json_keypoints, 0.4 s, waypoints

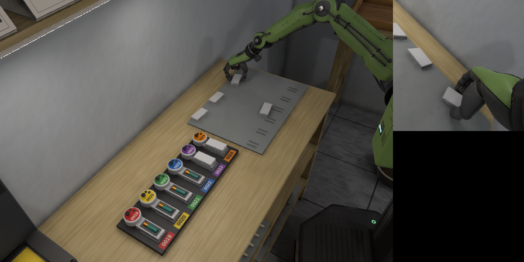R 626 -453 26, 0 -1 -100, 100 -9 0, 46, tips 15 16 124, 24 77 125, 6 77 125, -10 40 66. Base. Camera 449 797 918, 21 -69 -70, -97 -24 -5
{"arm": {"points": [626.1, -451.3, 146.2, 593.3, -449.4, 26.1, 658.8, -455.7, 26.2], "thumb": [14.7, 16.3, 124.2], "index": [23.7, 76.7, 125.0], "middle": [6.1, 77.3, 125.5], "ring": [-9.9, 40.0, 65.6]}, "base": [0.0, 0.0, 0.000]}

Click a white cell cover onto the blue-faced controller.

{"arm": {"points": [626.2, -451.4, 144.9, 596.4, -449.9, 24.9, 655.8, -455.6, 25.0], "thumb": [14.7, 21.3, 124.2], "index": [23.7, 72.7, 125.0], "middle": [6.1, 72.3, 125.5], "ring": [-9.8, 40.0, 65.7]}}
